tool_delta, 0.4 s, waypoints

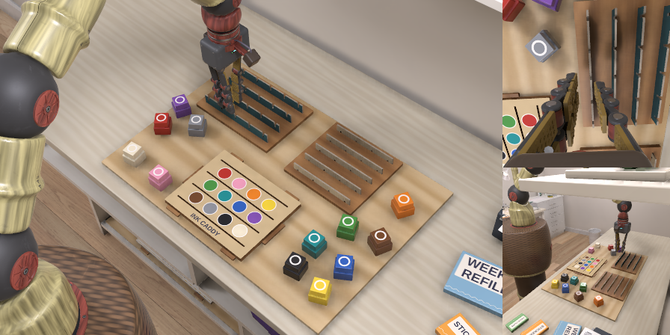R -126 1191 1175, -1 100 0, 70 1 71, 21. Base. Camera 2109, -5 77 63, 100 7 0

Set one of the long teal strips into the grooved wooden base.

R501503507499500499489 B500500501
